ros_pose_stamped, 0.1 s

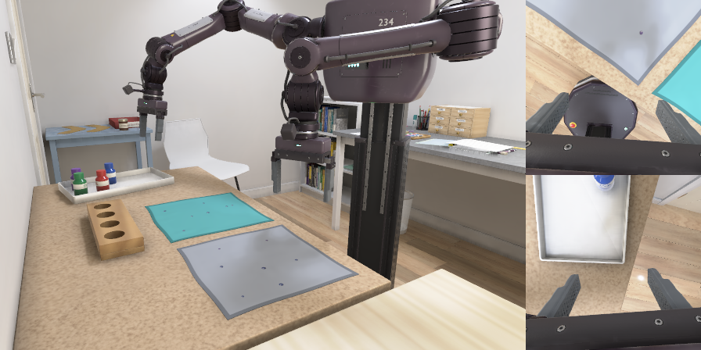R 277 -693 141, 13 -6 -99, -19 -98 3, 84. L 441 -54 92, 0 0 -100, 0 -100 0, 110. Base. Camera 1130 250 335, -83 -49 -27, -50 86 0
right_pose: {position: {x: 0.2771, y: -0.6933, z: 0.1414}, orientation: {x: 0.993, y: -0.093, z: 0.068, w: 0.022}}
right_gripper: {position: 0.0845}
left_pose: {position: {x: 0.4407, y: -0.0536, z: 0.0921}, orientation: {x: -1.000, y: 0.000, z: 0.001, w: 0.001}}
left_gripper: {position: 0.1100}
base: {forward: 0.0000, left: 0.0000, turn_left: 0.000}

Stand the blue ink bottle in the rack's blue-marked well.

right_pose: {position: {x: 0.3085, y: -0.6929, z: 0.1399}, orientation: {x: 0.982, y: -0.149, z: 0.113, w: 0.038}}
right_gripper: {position: 0.0697}
left_pose: {position: {x: 0.4405, y: -0.0541, z: 0.0921}, orientation: {x: -1.000, y: 0.000, z: 0.001, w: 0.001}}
base: {forward: 0.0001, left: 0.0002, turn_left: 0.000}
